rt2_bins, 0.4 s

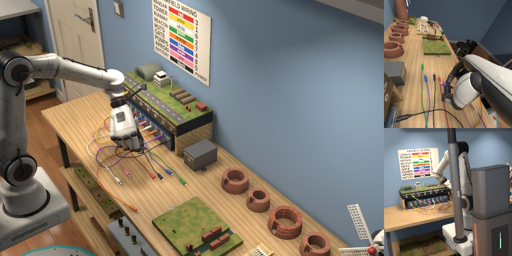R 515 -63 95, 27 -19 -94, -56 -83 1, 0, tips 25 52 155, 27 77 158, 9 64 89, -14 61 79, -31 59 72. Base. Camera -134 -1266 1181, 48 65 -59, 80 -60 0

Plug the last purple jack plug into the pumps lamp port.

0 154 160 143 126 125 187 255 128 125 129 128 130 129 128 128 128 128 128 128 128 128 128 128 128 128
